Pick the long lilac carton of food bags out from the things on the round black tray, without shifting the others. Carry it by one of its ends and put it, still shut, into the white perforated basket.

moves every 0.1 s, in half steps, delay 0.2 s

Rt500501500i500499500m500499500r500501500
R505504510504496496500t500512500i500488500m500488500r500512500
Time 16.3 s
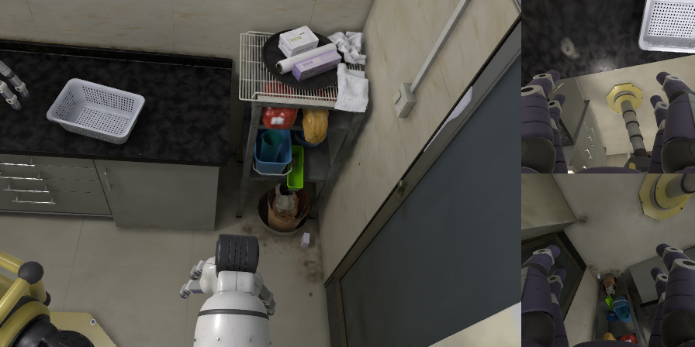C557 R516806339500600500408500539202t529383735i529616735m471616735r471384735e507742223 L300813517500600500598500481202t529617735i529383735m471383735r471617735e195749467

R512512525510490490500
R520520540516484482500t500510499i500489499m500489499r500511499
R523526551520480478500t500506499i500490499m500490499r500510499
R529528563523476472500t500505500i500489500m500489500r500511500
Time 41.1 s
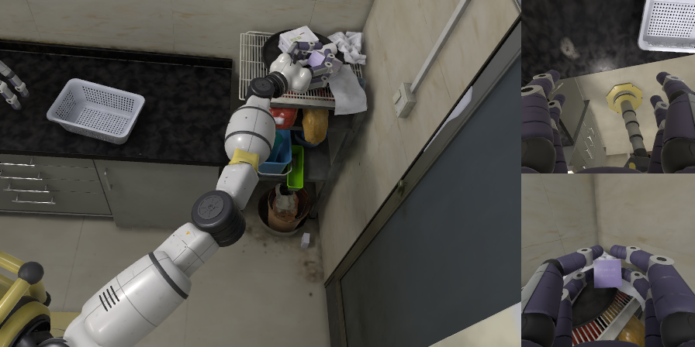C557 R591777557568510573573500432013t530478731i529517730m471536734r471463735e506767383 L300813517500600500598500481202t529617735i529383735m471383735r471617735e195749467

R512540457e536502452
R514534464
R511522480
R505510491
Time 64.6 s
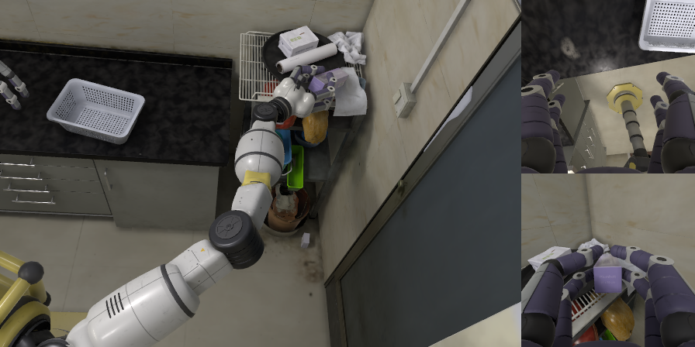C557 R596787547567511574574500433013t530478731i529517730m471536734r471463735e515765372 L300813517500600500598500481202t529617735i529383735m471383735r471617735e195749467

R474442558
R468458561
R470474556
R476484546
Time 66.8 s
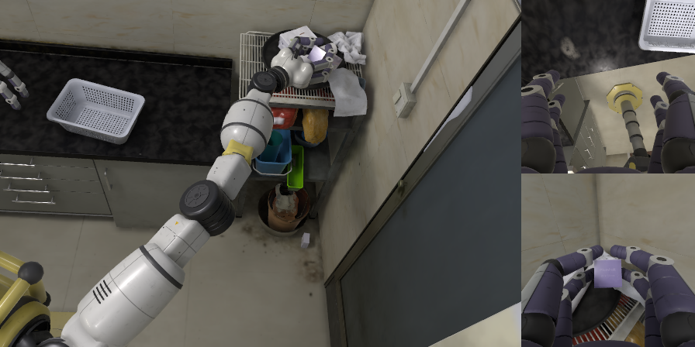C557 R592776563568510573573500432013t530478731i529517730m471536734r471463735e499767390 L300813517500600500598500481202t529617735i529383735m471383735r471617735e195749467

R473562527
R503548503501498499500
R523548496500494500500
R537552496500492500500
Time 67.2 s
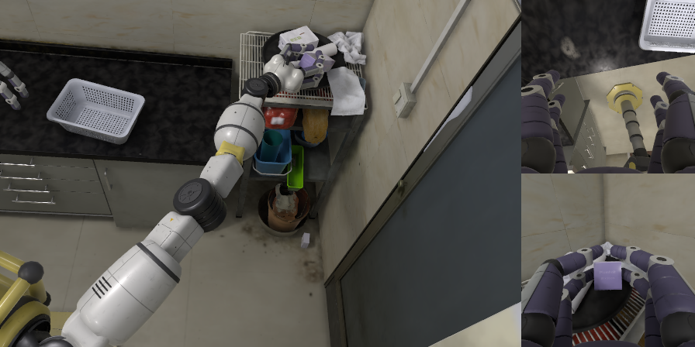C557 R587791571567510574574500433013t530478731i529517730m471536734r471463735e494778397 L300813517500600500598500481202t529617735i529383735m471383735r471617735e195749467

R525534496
hold
hold
R497498500
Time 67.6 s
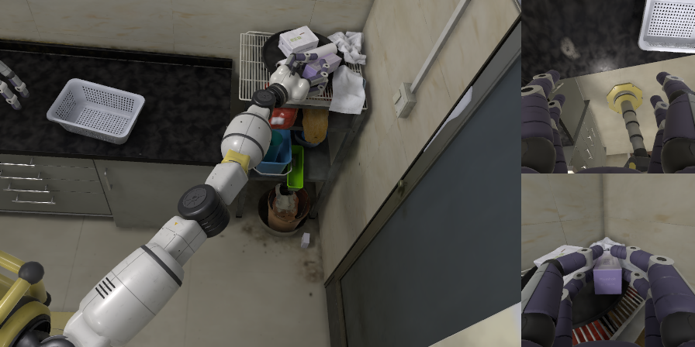C557 R592799570564510576577500436013t530478731i529517730m471536734r471463735e496783396 L300813517500600500598500481202t529617735i529383735m471383735r471617735e195749467

hold
hold
hold
R500500500
hold
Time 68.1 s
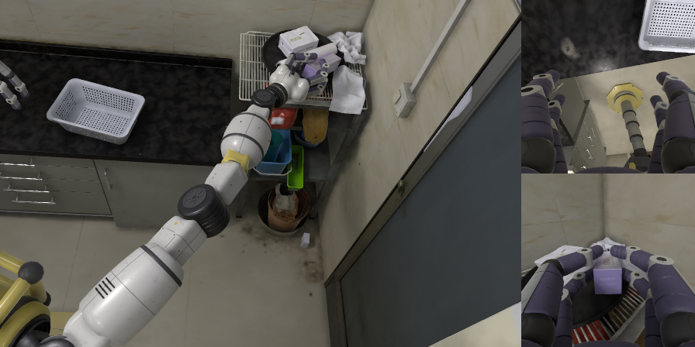C557 R592798570564510576577500436013t530478731i529517730m471536734r471463735e496783396 L300813517500600500598500481202t529617735i529383735m471383735r471617735e195749467

hold
R507508498
R514516497500498500500
R513516498
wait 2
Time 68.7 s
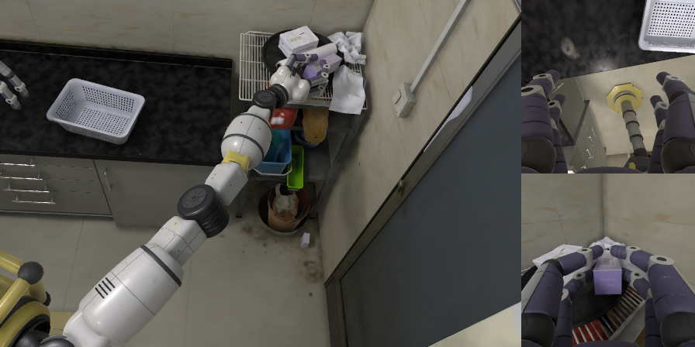C557 R594800570563510577577500436013t530478731i529517730m471536734r471463735e496785396 L300813517500600500598500481202t529617735i529383735m471383735r471617735e195749467

hold
R500500500499500501500
hold
hold
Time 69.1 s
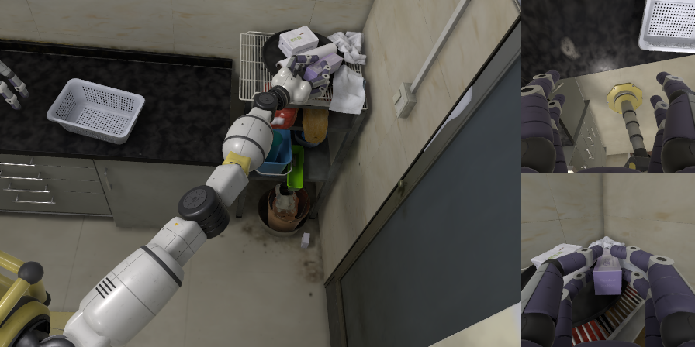C557 R594801570563510577577500436013t530478731i529517730m471536734r471463735e496785396 L300813517500600500598500481202t529617735i529383735m471383735r471617735e195749467

hold
hold
hold
hold
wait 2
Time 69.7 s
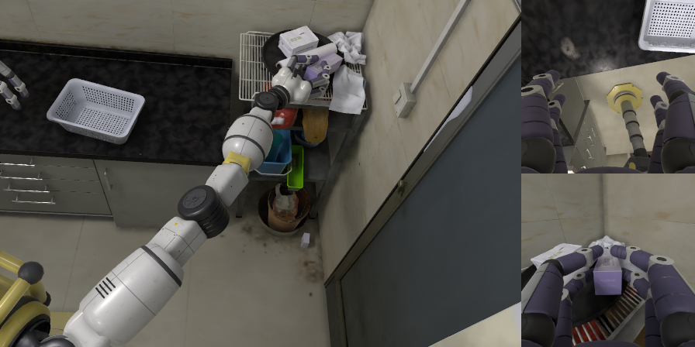C557 R594801570563510577577500437013t530478731i529517730m471536734r471463735e496785396 L300813517500600500598500481202t529617735i529383735m471383735r471617735e195749467

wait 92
R503478500505498494500
R506456500511498491500
R510440495512498490500
R511430491511496491500e511474488
R513426477e523444469
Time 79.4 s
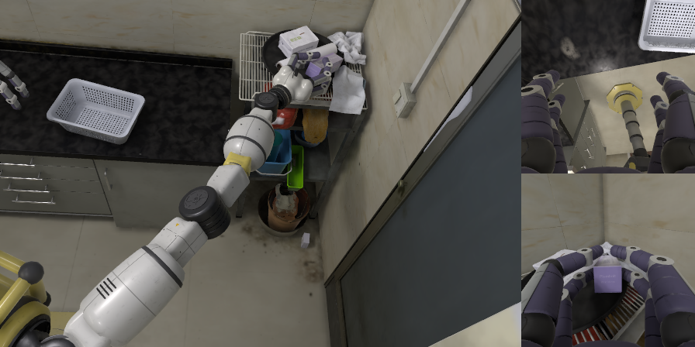C557 R595795570563504578578500437013t530478731i529517730m471536734r471463735e497785396 L300813517500600500598500481202t529617735i529383735m471383735r471617735e195749467

R517420461500500500500e535428451
R518424446493502507500e547422437
R512434443486502512500e544424432
R493472478488500510500e517464470
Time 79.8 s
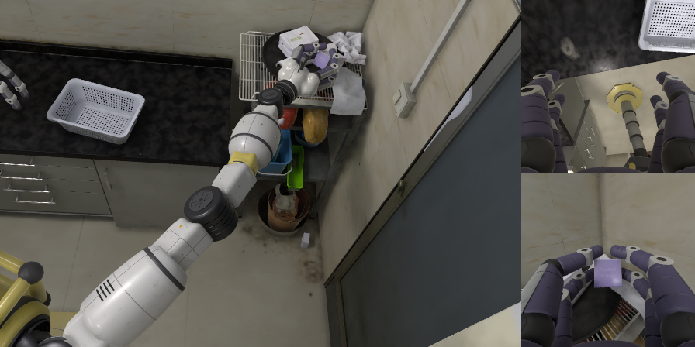C557 R598777562563502578578500437013t530478731i529517730m471536734r471463735e504771386 L300813517500600500598500481202t529617735i529383735m471383735r471617735e195749467

R477516525490498507500e478510526
R467556562
R467572571500502500500
R469568551
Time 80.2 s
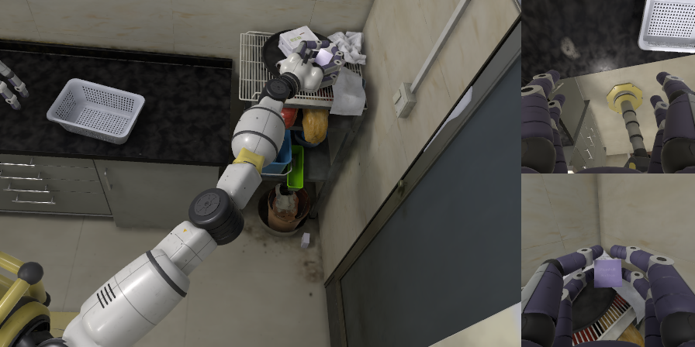C557 R596776562562511578578500438013t530478731i529517730m471536734r471463735e505767384 L300813517500600500598500481202t529617735i529383735m471383735r471617735e195749467

R471564525
R479552502 L499500499
R483544492
R490526493 L500500500
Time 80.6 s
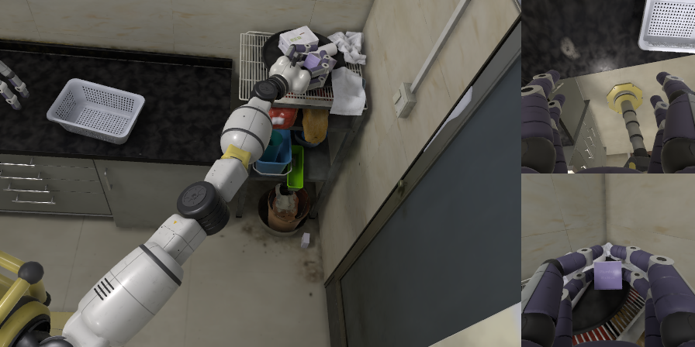C557 R589791570563510577577500436013t530478731i529517730m471536735r471463735e497779394 L300813517500600500598500481202t529617735i529383735m471383735r471617735e195749467

R497512497
hold
L499502501
R500500500
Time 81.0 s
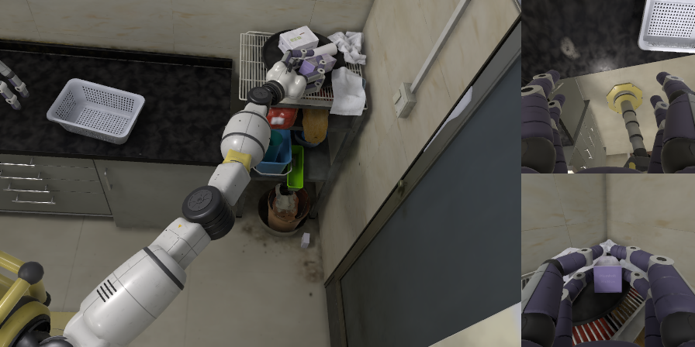C557 R588794569563510577577500436013t530478731i529517730m471536735r471463735e499779392 L300813517500600500598500481202t529617735i529383735m471383735r471617735e195749467

L500500500
hold
hold
hold
hold
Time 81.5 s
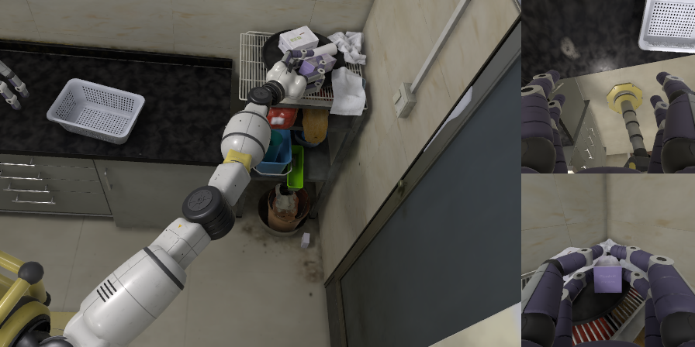C557 R588794569563510577577500437013t530478731i529517730m471536735r471463735e499779392 L300813517500600500598500481202t529617735i529383735m471383735r471617735e195749467

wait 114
R507454501
R514410505
R516384504
R511414497
R509484481
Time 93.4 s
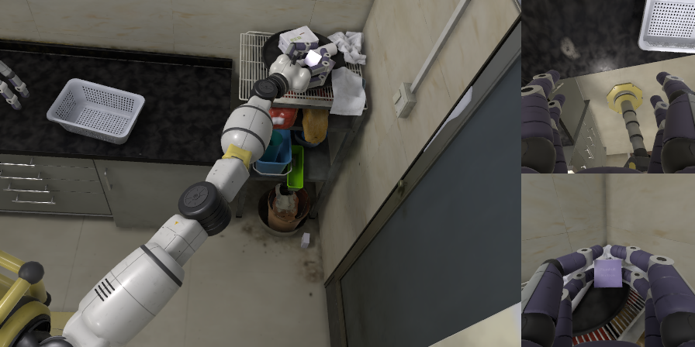C557 R590780570563510577578500437013t530478731i529517730m471536735r471463735e494775396 L300813517500600500598500481202t529617735i529383735m471383735r471617735e195749467

R507546469e555478450
R507570466e557490447
R502570466
R502564466
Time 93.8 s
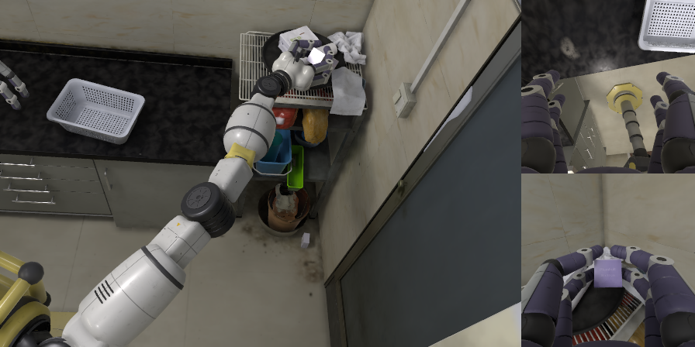C557 R592783565563511577577500436013t530478731i529517730m471536735r471463735e502770388 L300813517500600500598500481202t529617735i529383735m471383735r471617735e195749467

R511526485
R520484505
R525420499
R527378476
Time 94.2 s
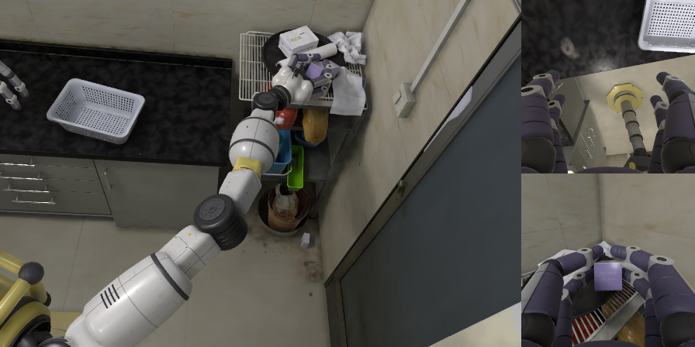C557 R594789562563510577578500437013t530478731i529517730m471536735r471463735e507772384 L300813517500600500598500481202t529617735i529383735m471383735r471617735e195749467

R505446477e513476477
R472560498
R457636526
R466596542
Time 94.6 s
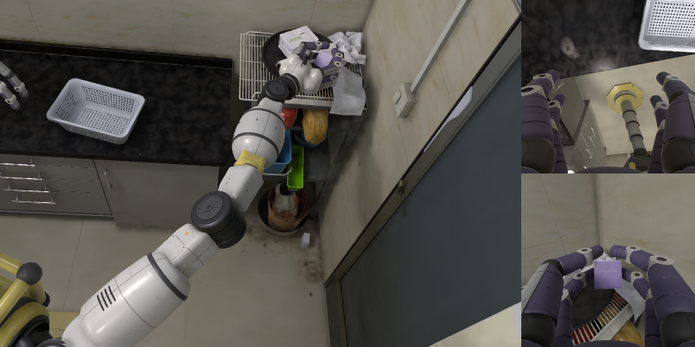C557 R594780558562512577578500437013t530478731i529517730m471536735r471463735e508768381 L300813517500600500598500481202t529617735i529383735m471383735r471617735e195749467

R475528550
R483498542
R485508527
R495510512
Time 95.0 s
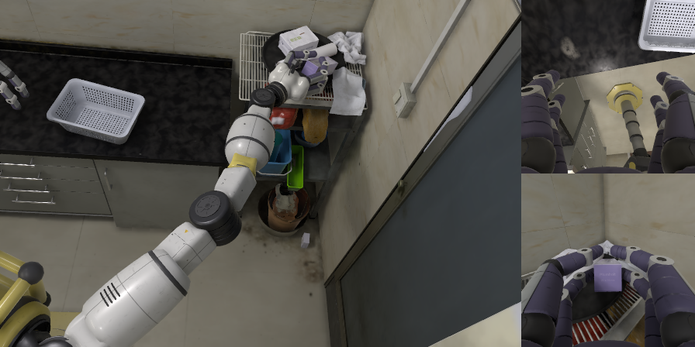C557 R588792568563510577578500437013t530478731i529517730m471536734r471463735e502777390 L300813517500600500598500481202t529617735i529383735m471383735r471617735e195749467

hold
hold
hold
R500502500
hold
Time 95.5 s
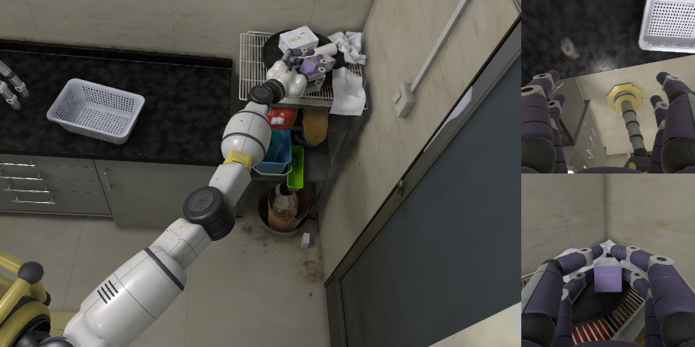C557 R588793569563510577577500437013t530478731i529517730m471536734r471463735e500779392 L300813517500600500598500481202t529617735i529383735m471383735r471617735e195749467

R500500500
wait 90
R506486505
R512470511
R516456515
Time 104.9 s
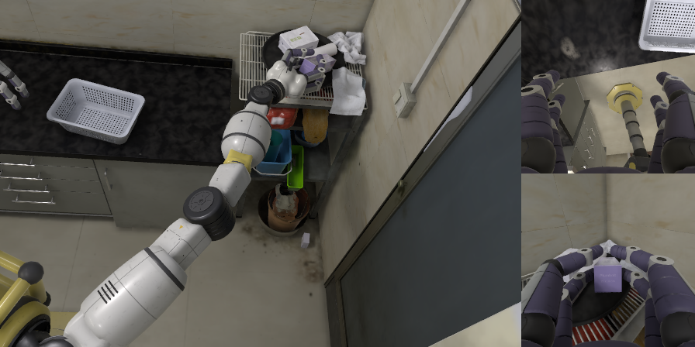C557 R588792570563510577577500437013t530478731i529517730m471536734r471463735e499779393 L300813517500600500598500481202t529617735i529383735m471383735r471617735e195749467

R516446512
R513438501
R507438487
R506438481
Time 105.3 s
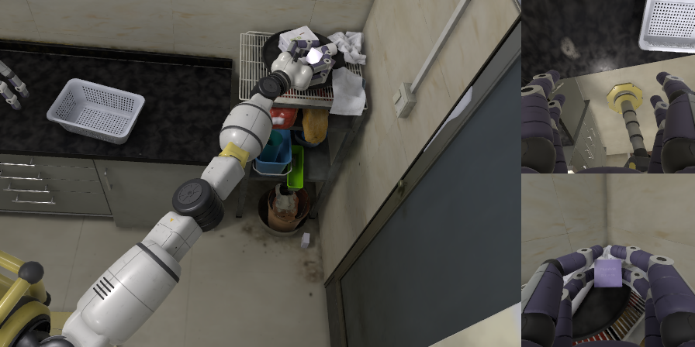C557 R591782572562511577578500437013t530478731i529517730m471536734r471463735e491779399 L300813517500600500598500481202t529617735i529383735m471383735r471617735e195749467

R502448483
R498462487
R502470489
R501484493
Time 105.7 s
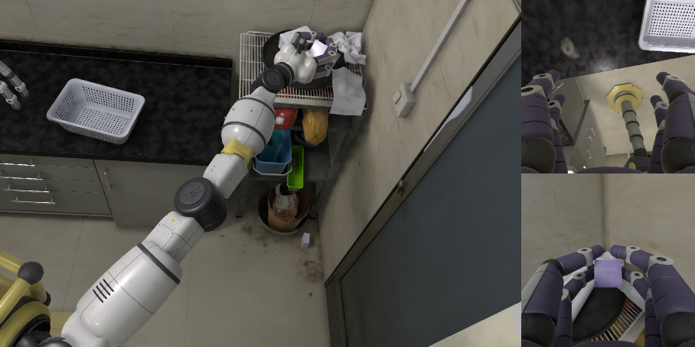C557 R592771569563511577577500437013t530478731i529517730m471536734r471463735e494773395 L300813517500600500598500481202t529617735i529383735m471383735r471617735e195749467

hold
hold
R501498501
hold
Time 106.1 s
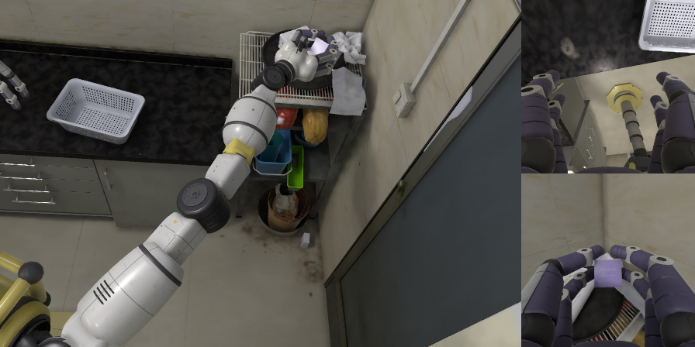C557 R592769567563511577577500437013t530478731i529517730m471536734r471463735e496770393 L300813517500600500598500481202t529617735i529383735m471383735r471617735e195749467

R500498500
R499498499
R494484497
R490470496
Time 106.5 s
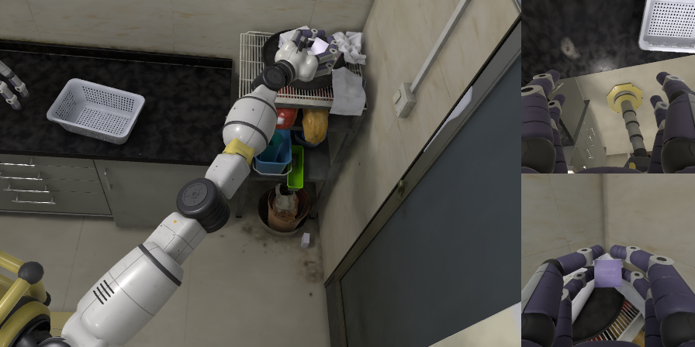C557 R592768567563511577577500437013t530478731i529517730m471536734r471463735e496770393 L300813517500600500598500481202t529617735i529383735m471383735r471617735e195749467

R486458495
R484458494
R486462495
R489472498
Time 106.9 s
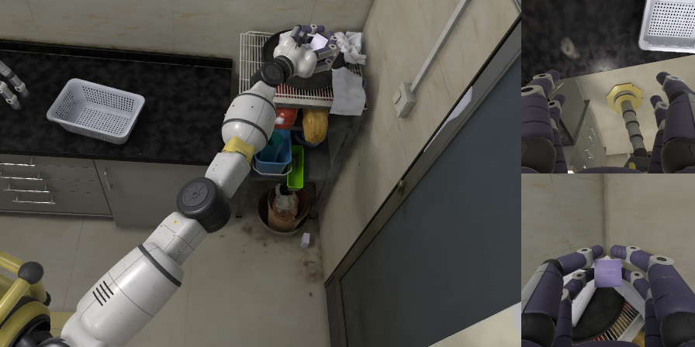C557 R589762566563510577577500437013t530478731i529517730m471536734r471463735e496767392 L300813517500600500598500481202t529617735i529383735m471383735r471617735e195749467

R494484500
hold
hold
hold
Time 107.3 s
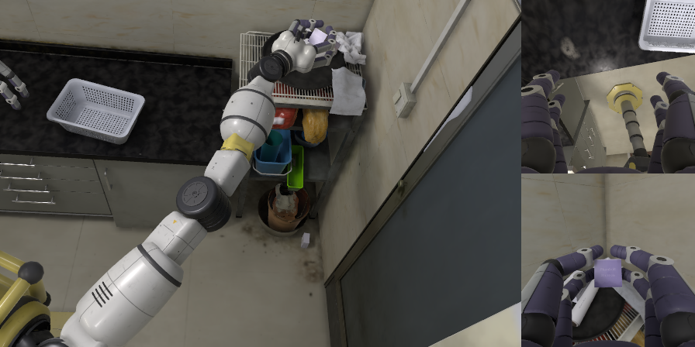C557 R587757566563511577577500437013t530478731i529517730m471536734r471463735e496763391 L300813517500600500598500481202t529617735i529383735m471383735r471617735e195749467

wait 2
R501500499
R503498497
hold
R500498500
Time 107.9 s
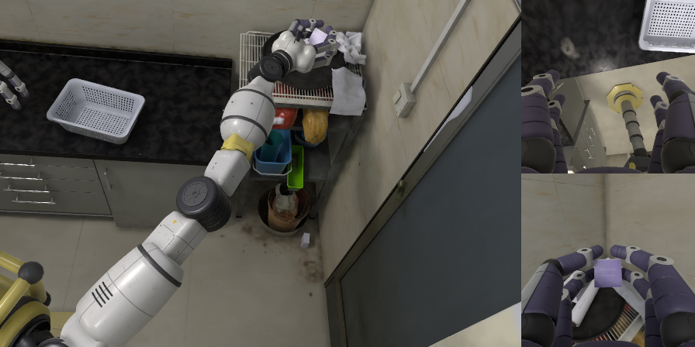C557 R588757566563511577577500437013t530478731i529517730m471536734r471463735e496763390 L300813517500600500598500481202t529617735i529383735m471383735r471617735e195749467

hold
R496500502
R477498498501494499500e519478474
R456498495501486499500
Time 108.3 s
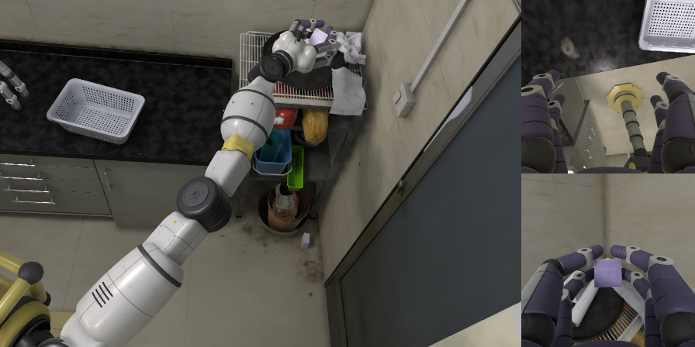C557 R588757566563511577577500437013t530478731i529517730m471536734r471463735e497763390 L300813517500600500598500481202t529617735i529383735m471383735r471617735e195749467

R437498488500480500500
R422498487499474501500
R408500488499470501500
R399498488499468501500
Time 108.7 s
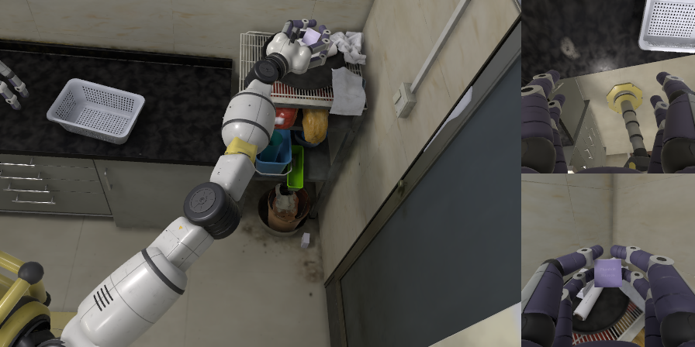C557 R577757564555509583583500445013t530478731i529517730m471536734r471463735e506756378 L300813517500600500598500481202t529617735i529383735m471383735r471617735e195750467

R396500488499466501500
R393500489499464501500e529474445
R398500490499464501500e518470454
R395500490499464501500e511468461
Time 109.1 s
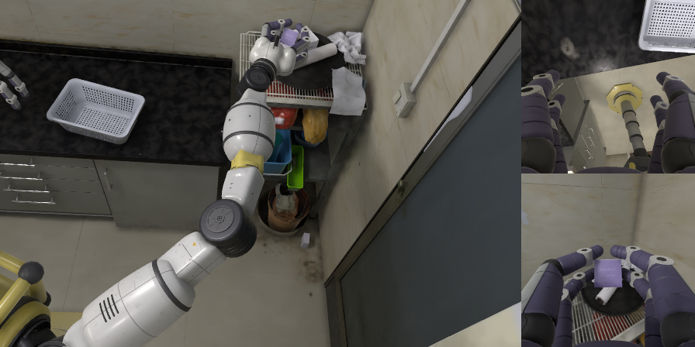C557 R554756562536510593593500464013t530478731i529517730m471536734r471463735e515753365 L300813517500600500598500481202t529617735i529383735m471383735r471617735e195750467

R396506488499466501500
R395510490499466501500
R395516490499466501500
R398518490500466500500
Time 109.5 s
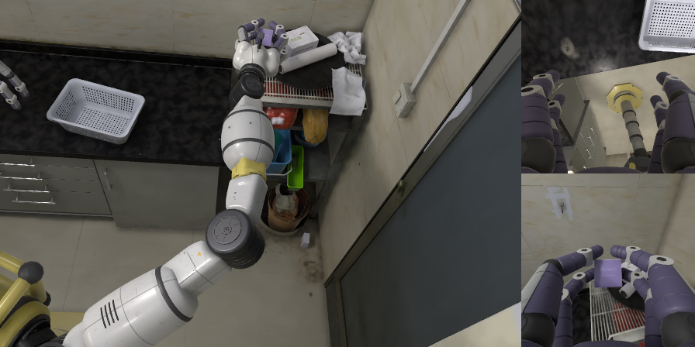C557 R531757560513510599599500487013t530478731i529517730m471536734r471463735e517748359 L300813517500600500598500481202t529617735i529383735m471383735r471617735e195749467

R398526490499466499500
R399528491497466500500
R399530494499468501500
R401538493499468501500
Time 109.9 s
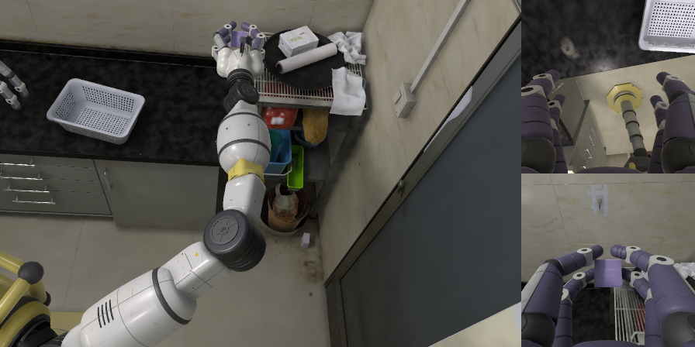C557 R508761558490510599599499510013t530478731i529517730m471536734r471463735e514741357 L300813517500600500598500481202t529617735i529383735m471383735r471617735e195749467

R401542493499470499500e488502519
R402538494499470499500e494516521
R399538494500468500500e490516529
R401538495500468500500e484512535
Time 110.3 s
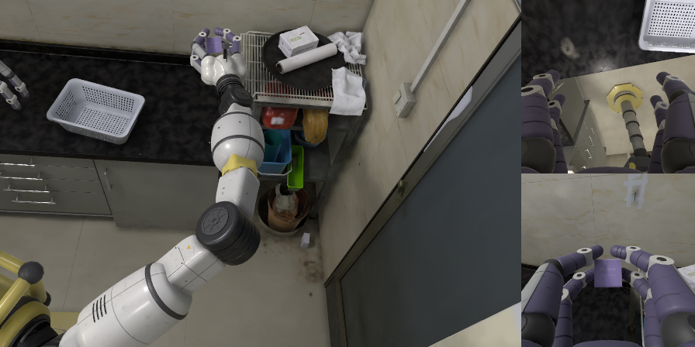C557 R489768556471511595596499529013t530478731i529517730m471536734r471463735e512740359 L300813517500600500598500481202t529617735i529383735m471383735r471617735e195749467

R401538495500468500500e480514539
R402536494499468501500e478516542
R402540494499468501500
R401538495500470500500
